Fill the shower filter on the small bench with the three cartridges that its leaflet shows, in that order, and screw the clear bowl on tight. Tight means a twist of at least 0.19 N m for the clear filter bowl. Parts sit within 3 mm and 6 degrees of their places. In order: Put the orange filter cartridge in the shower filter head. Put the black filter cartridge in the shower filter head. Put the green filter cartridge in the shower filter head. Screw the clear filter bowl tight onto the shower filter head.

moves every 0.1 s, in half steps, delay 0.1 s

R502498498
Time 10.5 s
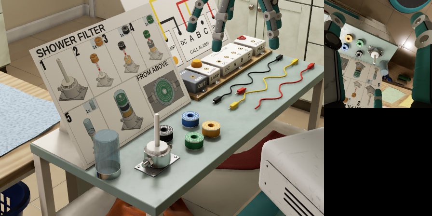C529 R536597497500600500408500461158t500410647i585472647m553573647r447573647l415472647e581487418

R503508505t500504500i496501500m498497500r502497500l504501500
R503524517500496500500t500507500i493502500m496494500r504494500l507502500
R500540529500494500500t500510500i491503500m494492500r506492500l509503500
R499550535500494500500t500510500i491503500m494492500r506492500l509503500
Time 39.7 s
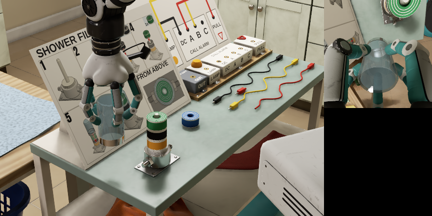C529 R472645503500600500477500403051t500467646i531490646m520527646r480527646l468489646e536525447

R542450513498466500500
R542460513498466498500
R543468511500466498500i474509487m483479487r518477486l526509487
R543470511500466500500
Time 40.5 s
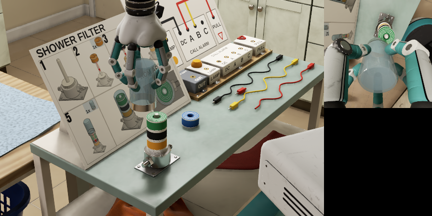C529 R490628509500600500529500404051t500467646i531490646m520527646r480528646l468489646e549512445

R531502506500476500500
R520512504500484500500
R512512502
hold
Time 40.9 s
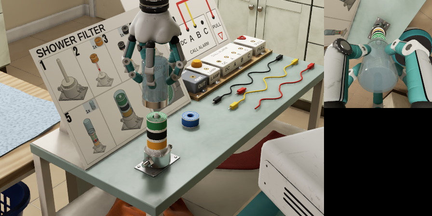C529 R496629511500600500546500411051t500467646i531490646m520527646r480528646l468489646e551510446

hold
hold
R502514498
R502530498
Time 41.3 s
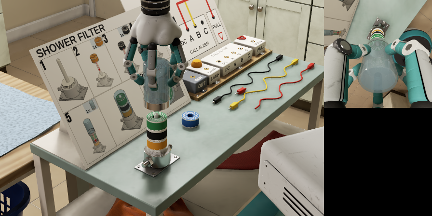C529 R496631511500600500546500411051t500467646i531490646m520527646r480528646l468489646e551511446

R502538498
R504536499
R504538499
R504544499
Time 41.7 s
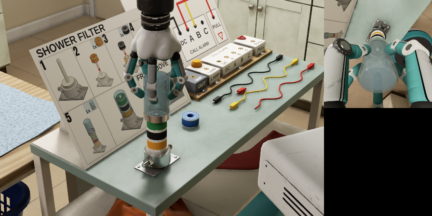C529 R496639511500600500546500411051t500467646i531490646m520527646r480528646l468489646e549514448

R502552498
R502558498
R502554498
R502544498
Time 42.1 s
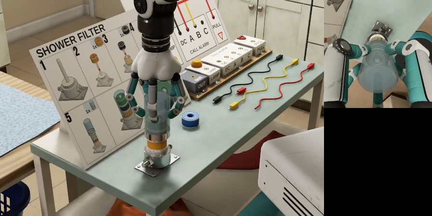C529 R496651511500600499546499411051t500467646i531490646m520527646r480528646l468489646e546520452

R502528498
R502516498r519478487l526508487
R502506500
hold
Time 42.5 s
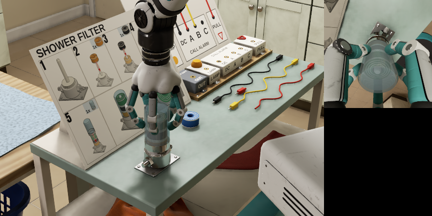C529 R496657511500600500546500411051t500467646i531490646m520527646r480528646l468489646e545524454

hold
R504498499500544500500t500514494i480508490m485483490r515482490l521507490
R504498499500588500500t500510496i485506494m489488494r512486493l516505494
R504498499500602500500t500508497i487505495m490490495r511488495l514504495
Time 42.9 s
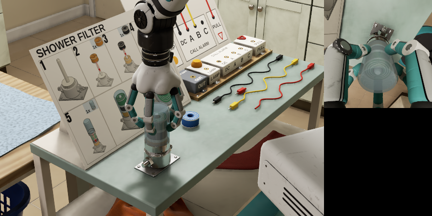C529 R496657511500600500525500403052t500467646i531490646m520527646r480528646l468489646e544524454

R504498499500604500500t500507498i490505496m492492496r509490496l511503496
R504500499500604500500t500506498i491504496m492493496r509491496l511503496
R504500499500604500500t500505498i492504497m493493497r508492496l510503497
R504500499500606500500m493493497l509502497
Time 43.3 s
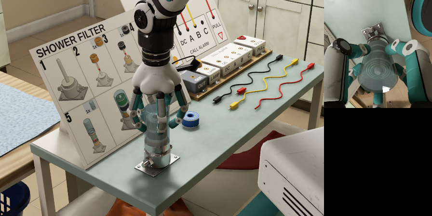C529 R496657511500600500441500420053t500466646i532490646m520528646r480529647l467489646e545524454

R504500499500606500500i492503497m493494497
R504500499500604500500
R502500498500604500500m494494497r507492497l508502497
R502500498500604500500t500504499i493503498
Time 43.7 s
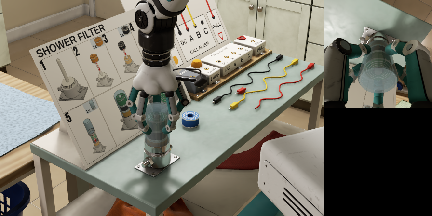C529 R496657511500600500403500477053t500466646i532490646m521528646r480529647l467490646e545524454

R504500499500604500500
R504500499500604500500
R504500499500604500500
R504500499500604500500
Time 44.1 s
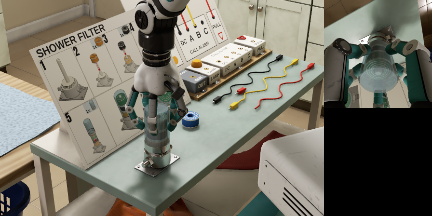C529 R496657511500600500421500561054t500466646i533490646m521528646r480529647l468490646e545524454

R504500499500604500500
R504500499500604500500
R504500499500606500500
R504500499500606500500
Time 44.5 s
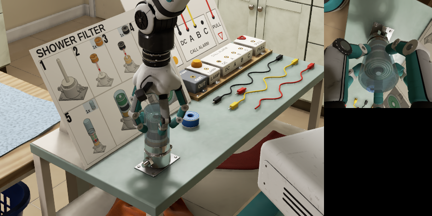C529 R496657511500600500479500598054t500466646i533490646m521528646r481529647l468490646e545524454

R504500499500604500500
R504500499500604500500
R504500499500604500500
R504500499500604500500
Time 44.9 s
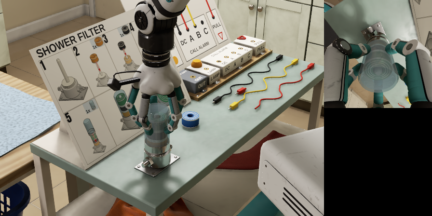C529 R496658511500600500563500577053t500466646i533489646m521528646r481529647l468489646e544524454

R504500499500604500500
R504500499500604500500i492505497m492495497r505493497l507502498
R504500499500604500500
R504500499500604500500
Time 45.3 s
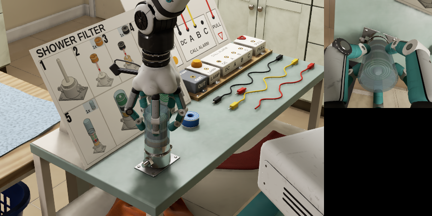C529 R496658511500600500598500519053t500465646i533489646m521528646r480528647l467489646e544525454

R504500499500606500500
R504500499500604500500
R504500499500576500500
R504500499500534500500
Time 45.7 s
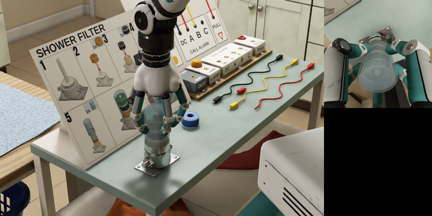C529 R496658511500600500584500445053t500465646i532490646m520528646r479528647l467488646e544525454

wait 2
Rt500503499i495502498m496496498r505495498l505502498
Rt500501500i498501500m499499500r501499500l502501500
Rt500499500i501500500m500501500r500501500l499500500
Rm500501500r500501500
R502500498500496500500t500499500i501500500m501501500r500501500
R502500498500488500500t500499500i501500500m501501500r500501500l499500500
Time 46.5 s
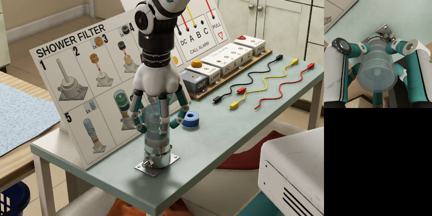C529 R496658511500600500579500438056t500464646i533489646m521529646r478529647l465488647e544525454

R502498498500454500500t500497500i504499500m502503500r498503500l497499500
R502498498500416500500t500496500l496499500
R502496498500400500500t500498500l497499500
R502496498500396500500t500499500
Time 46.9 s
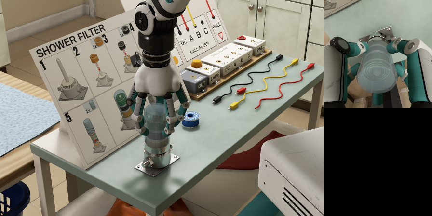C529 R496658511500600500598500478062t500460646i537488646m522531646r477532647l462487647e544525454

R502498498500396500500m501501500l500501500
R502498498500396500500i501499500l500501500
R502498500500396500500m501501501
R502498500500396500500t500499500
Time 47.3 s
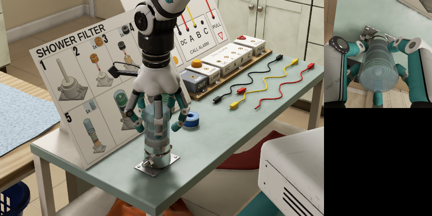C529 R496658511500600500589500546064t500460646i538488646m523532646r476532647l462487647e544525454

R504498499500396500500
R504498499500396500500
R502498498500396500500
R502498498500396500500
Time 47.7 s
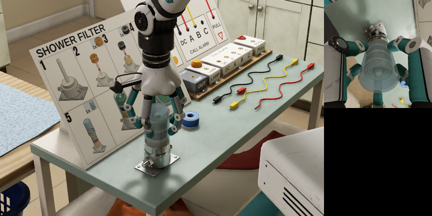C529 R497658511500600500519500598065t500459647i538487646m524533647r476532647l461488647e544525454

R502498498500396500500
R502496500500396500500
R502498500500396500500
R502498498500398500500
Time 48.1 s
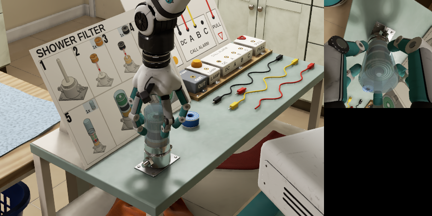C529 R496658511500600500443500582065t500459647i538487646m524533647r476532647l461488647e544525454

R502498498498398500500
R502496498500396500500
R504498499500396500500
R502498498500396500500
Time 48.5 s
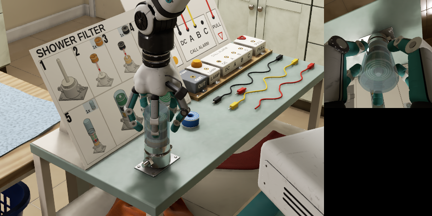C529 R496658511500600500404500528065t500459647i538487646m524533647r476532647l461488647e544525454

R502498500500396500500
R502498498500396500500
R502498498500396500500
R502498498500396500500
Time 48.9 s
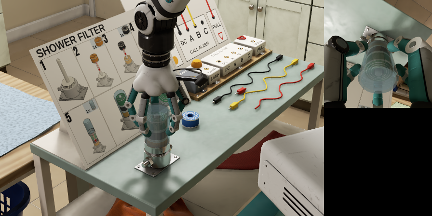C529 R496658511500600500413500451065t500459647i538487646m524533647r476532647l461488647e544525454

R502498498500396500500
R504498499500396500500
R504498499500396500500
R502496498500396500500
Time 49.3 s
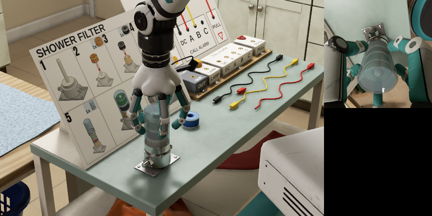C529 R496658511500600500475500403065t500459647i538487646m524533647r476532647l461488647e544525454

R502496498500398502500m500499500r501499500l501500500
R502498498500424502500t500504500i497501500m497496500r503496500l504501500
R504498499500466500500t500505500i496502500m497495500r504495500l505502500
R502498500t500505500m497495500r504495500l505502500
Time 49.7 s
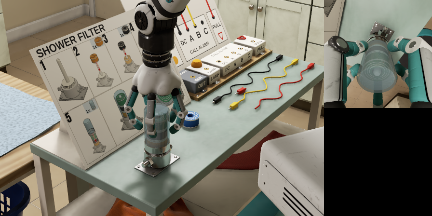C529 R496658511500600500544500410063t500460647i538487646m523532647r477531647l462488647e544525454

R502498500502502500500t500505500i496501500m497496500l502501500
Ri496501500r501499499l500500499
R502498498500504500500t500503499i497501499m497496498r504494498l506501498
R502498498500530500500t500506497i493502497m494492496r507490495l511503496
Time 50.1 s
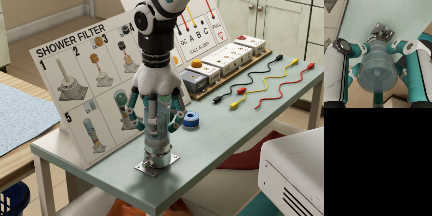C529 R496658511500600500546500411055t500464647i533489646m521528647r479529647l465489647e544525454

R502498498500570500500
R502498498500596502500r506490496
R504498501500604502500t500506498i494503498r505491497
R504498501500606500500m493494497
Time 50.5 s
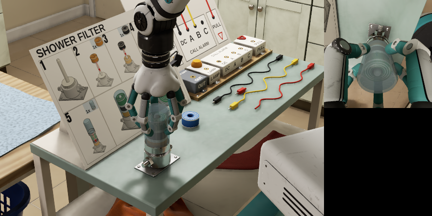C529 R496658511500600500502500400053t500465646i533489646m521526646r481528646l467489646e544525454

R504498501500604500500
R504498501500604500500
R504498501500604500500
R504498501500604500500
